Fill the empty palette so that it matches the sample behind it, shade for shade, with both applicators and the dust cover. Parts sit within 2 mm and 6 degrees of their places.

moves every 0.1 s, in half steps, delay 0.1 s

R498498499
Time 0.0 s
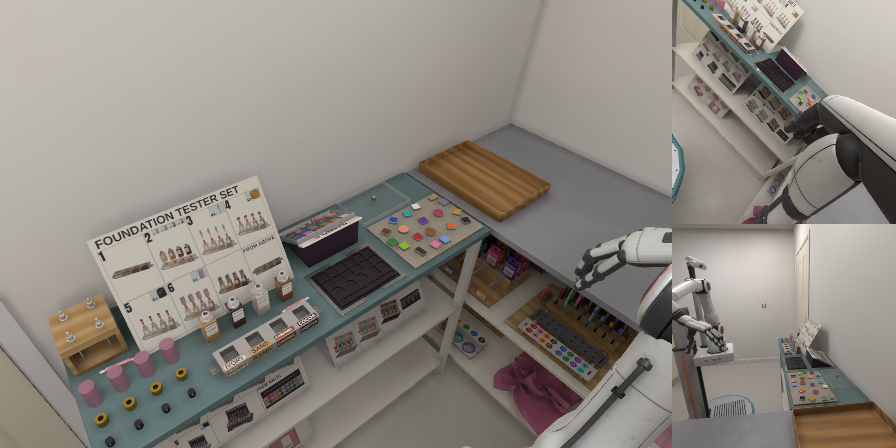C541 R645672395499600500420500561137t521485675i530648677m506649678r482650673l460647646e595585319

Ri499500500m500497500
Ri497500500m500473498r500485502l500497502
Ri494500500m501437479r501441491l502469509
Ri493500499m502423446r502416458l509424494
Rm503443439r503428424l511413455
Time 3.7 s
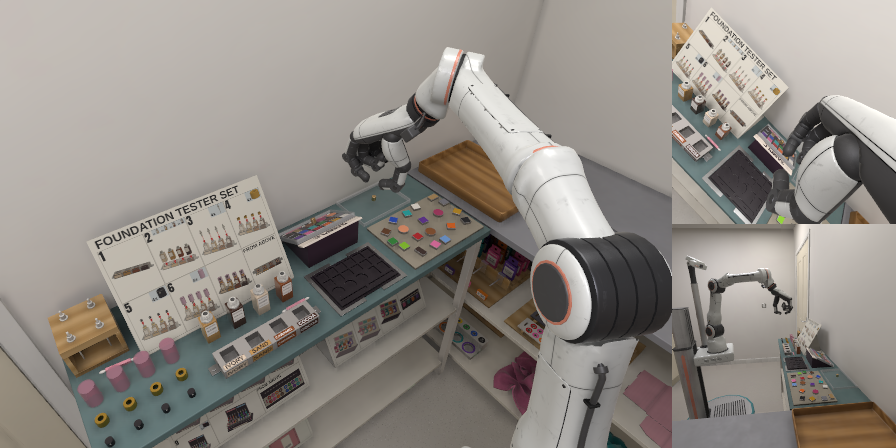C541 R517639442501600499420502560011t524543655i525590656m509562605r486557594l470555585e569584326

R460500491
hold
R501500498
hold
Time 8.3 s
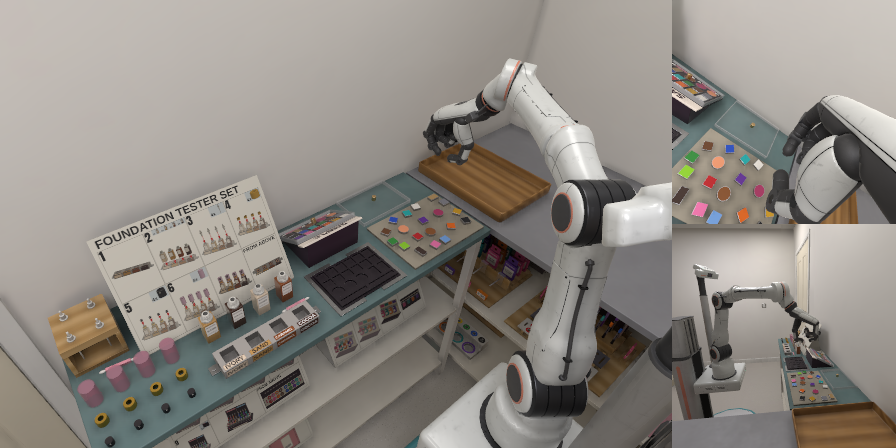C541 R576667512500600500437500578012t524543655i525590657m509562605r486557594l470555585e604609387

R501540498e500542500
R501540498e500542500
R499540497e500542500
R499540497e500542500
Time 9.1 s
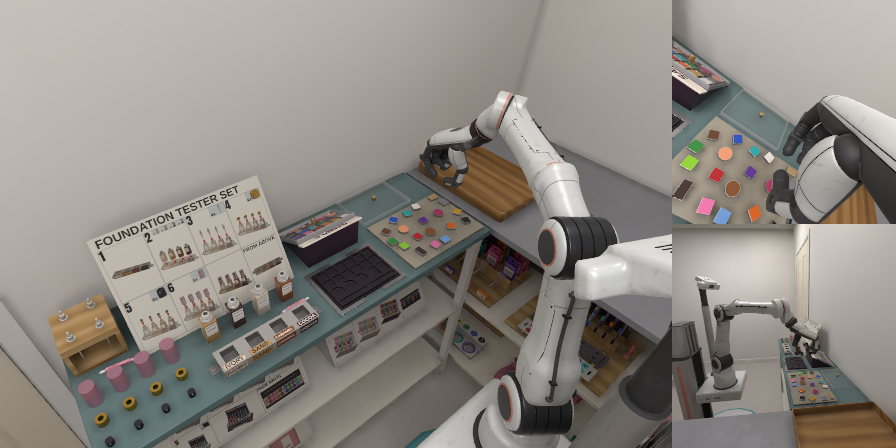C541 R576687512500600500437500578012t524543655i525590657m509562605r486557594l470555585e604630386

R501534498e500542500
R501524498e499540502
R501514498e499526502
hold
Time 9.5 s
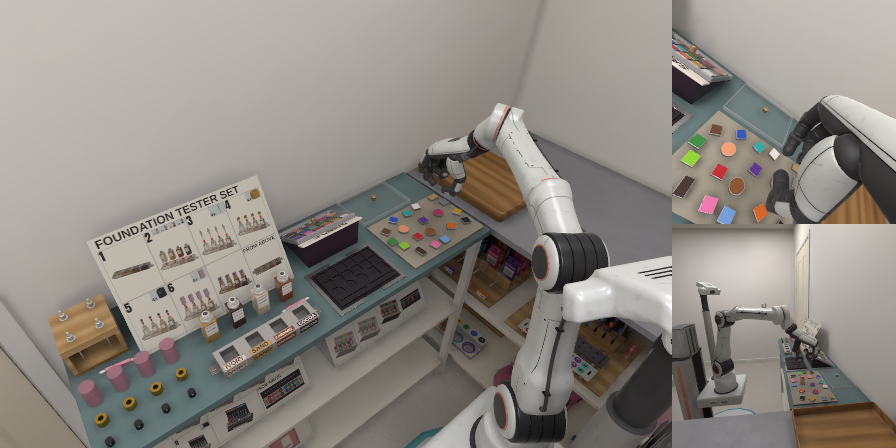C541 R576692512500600500437500578012t524543655i525590657m509562605r486557594l470555585e604637387

hold
hold
hold
hold
R488516507500506500500
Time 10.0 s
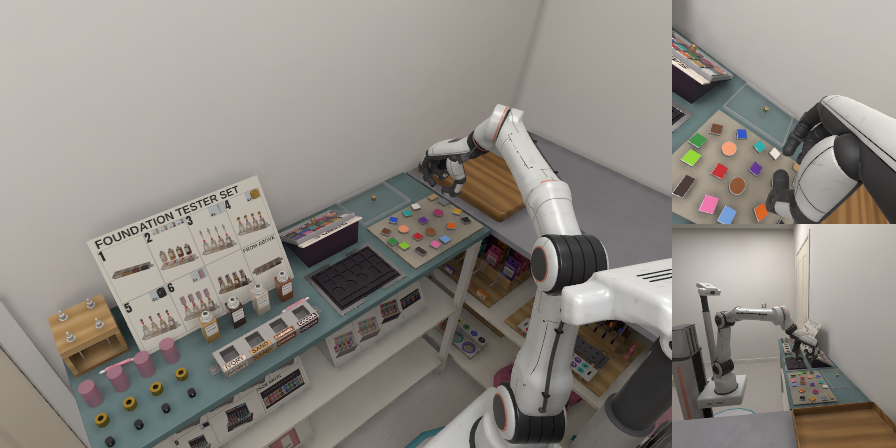C541 R576693512500600500437500578012t524543655i525590657m509562605r486557594l470555585e604638387

R475534519500512500500
R465554530500518500500
R460562536502522501500
R455572538502524501500
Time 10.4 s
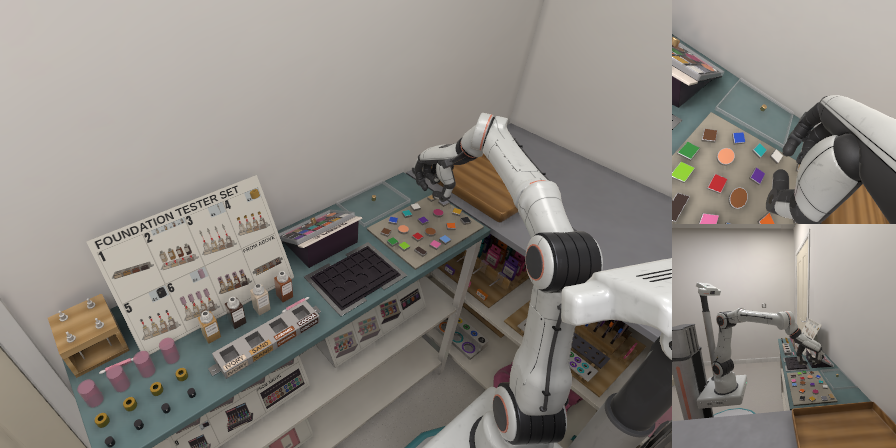C541 R569703518500600499448501585012t524543655i525590657m509562605r486557594l470555585e602639390

R455572538504524502500
R458572535504522500500
R462570533503520499500
R471556524504516502500
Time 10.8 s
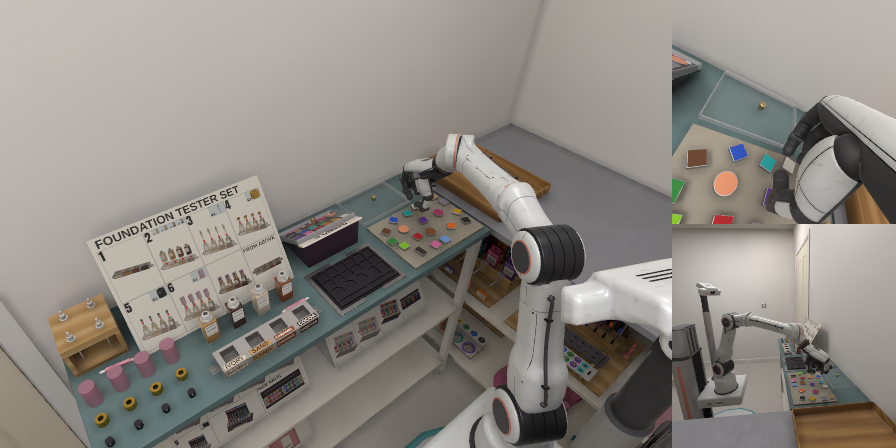C541 R561718525500600499461501592012t524543655i525590657m509562605r486557594l470555585e599641395

R482540514504510502500
R494520504
hold
hold
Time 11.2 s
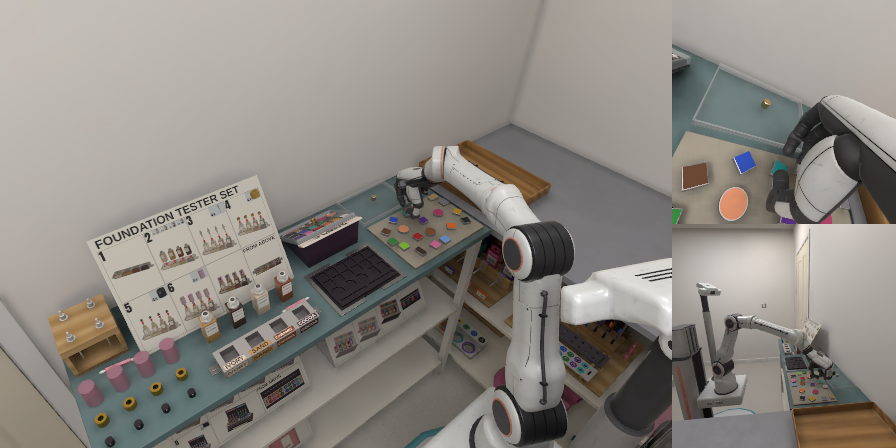C541 R557725528499600499467500594012t524543655i525590657m509562605r486557594l470555585e597643399

hold
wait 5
R504500497
R504506497
R502508496
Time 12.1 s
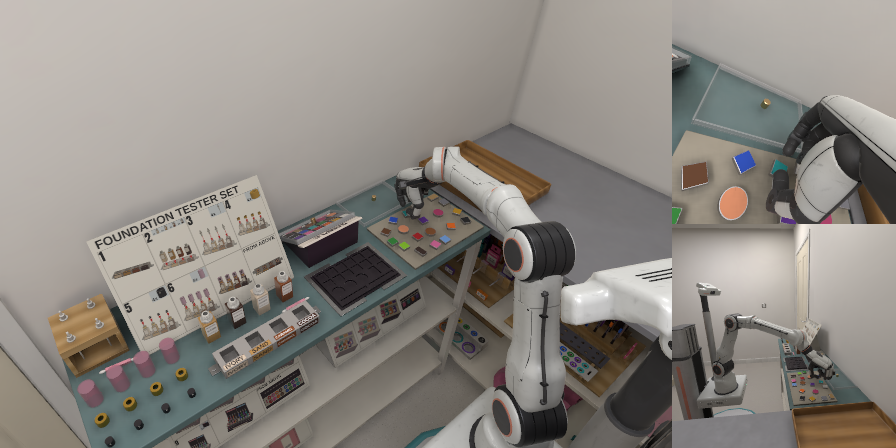C541 R558725528499600500467500594012t524543655i525590657m509562605r486557594l470555585e597643399

R500510496501500498500
R502510496
R502510496
R501506498
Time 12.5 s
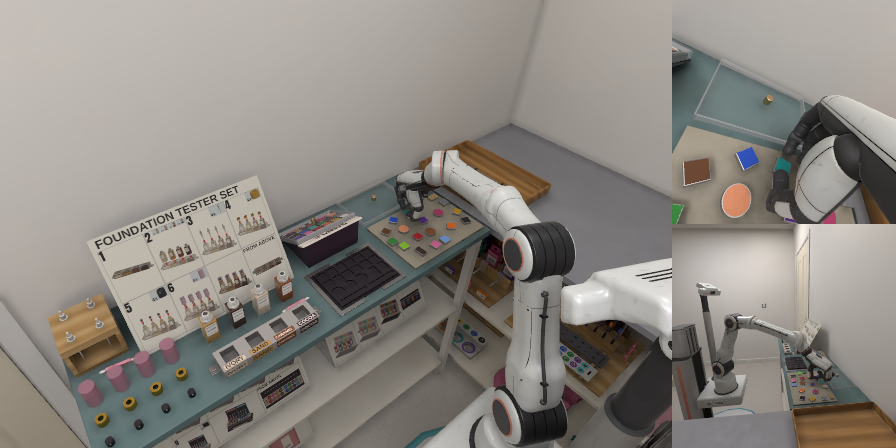C541 R558728527500600500467500594012t524543655i525590657m509562605r486557594l470555585e597643399

R501504498
R501504498
hold
R501502498
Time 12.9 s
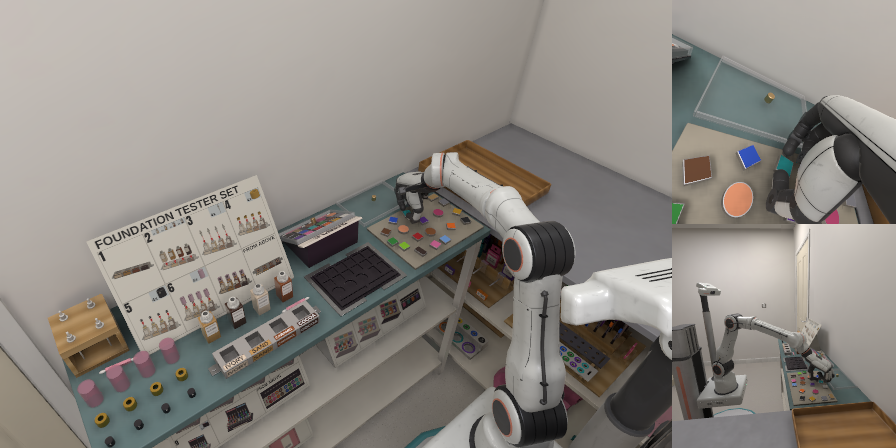C541 R558730527500600500467500594012t524543655i525590657m509562605r486557594l470555585e596643399

R501502498
R501504498
R501502498
R501502498
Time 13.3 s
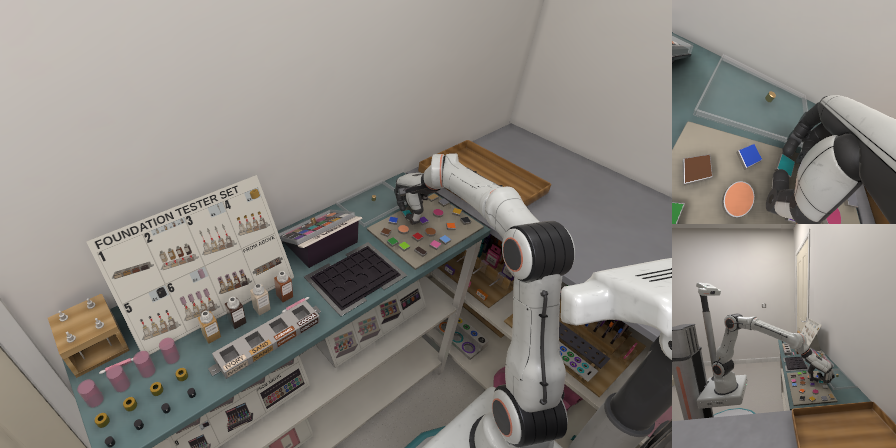C541 R558730527500600500467500594012t524543655i525590657m509562605r486557594l470555585e596643400

R501504498
hold
R501498498i499500500
hold
R501498498
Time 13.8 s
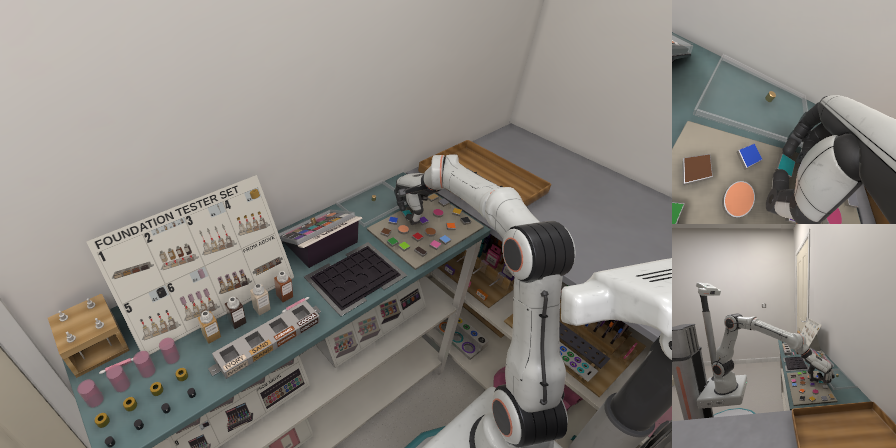C541 R558730527500600501467499594012t524543655i525590657m509562605r486557594l470555585e596643399

hold
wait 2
R501492498
R501488498
R500490500
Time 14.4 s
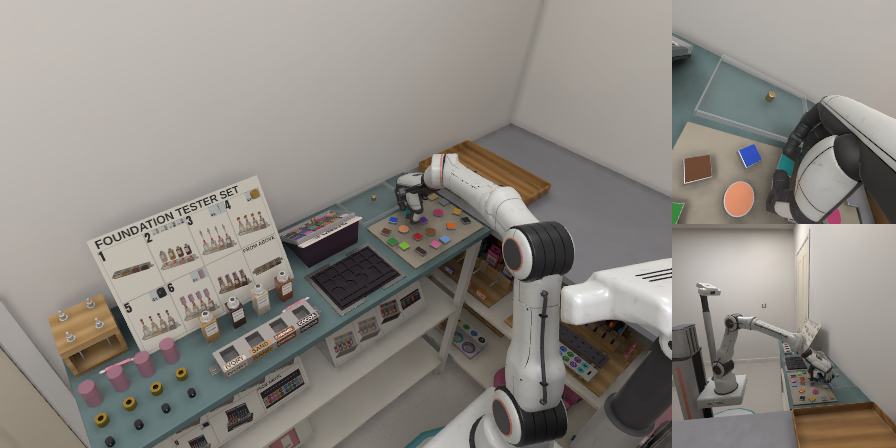C541 R558729527500600500467500594012t524543655i525590657m509562605r486557594l470555585e596643399

hold
R501498498
hold
Rt500503500i500497500
Rt500505500i501495500
hold
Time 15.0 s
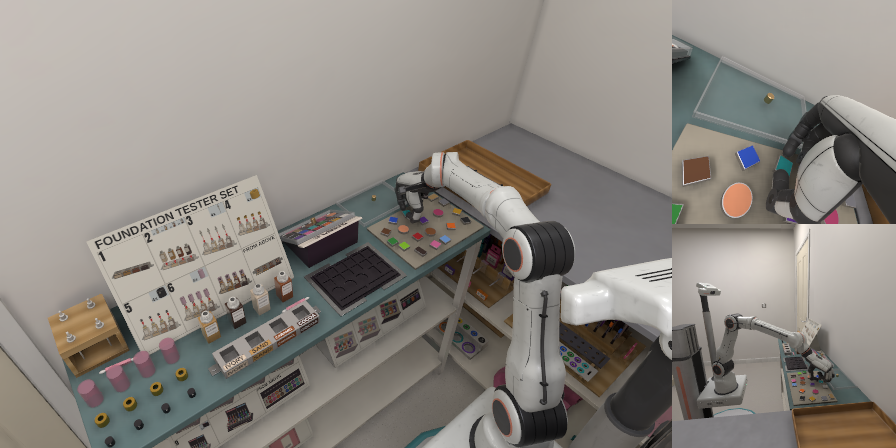C541 R558729527500600500467500594010t525544655i525589657m509561605r486557594l470555585e596643399

Rt500503500i501495500
Rt500500499i500498499
Rt500503498i500495497m500500497r500500497l500501497
Rt501506497i501493496m500500495r500500496l501500496
Rt501507497r500500496l501501496
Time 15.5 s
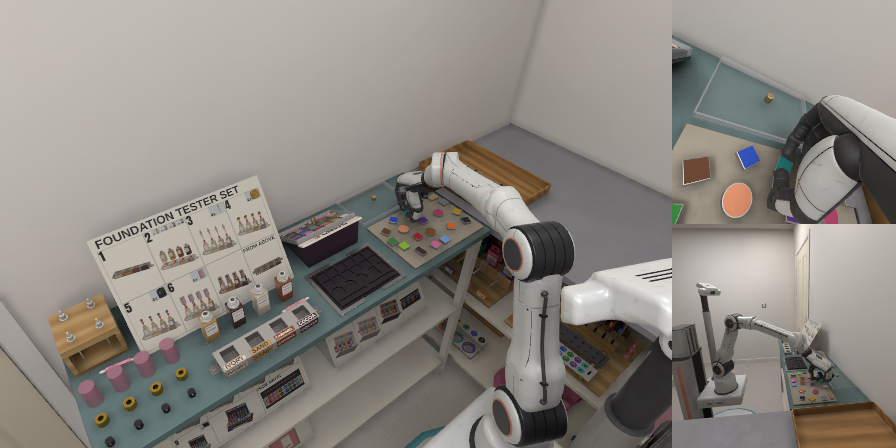C541 R558729527500600500467500594008t524545655i525586657m509561605r486557593l470556584e596643399

R501494498t501508497i501492497m500500495r500500496l501501496
R504474493m500500496r500500496l501501496
R511452483503496499500m500500496r500501496
R530448457505490498500m500500496r500501496l500501497
